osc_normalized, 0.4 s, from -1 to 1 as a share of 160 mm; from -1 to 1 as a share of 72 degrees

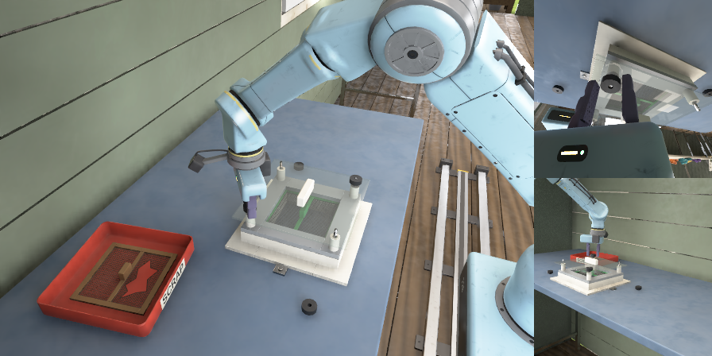R 605 -2 98, -1 1 -100, 58 -82 -1, 35. Base. Camera 337 546 585, 31 -75 -58, -92 -38 0

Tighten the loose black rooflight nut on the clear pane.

[0.040, 0.076, 0.000, 0.005, -0.001, 0.706, 0.02, 0.000, 0.000, 0.000]
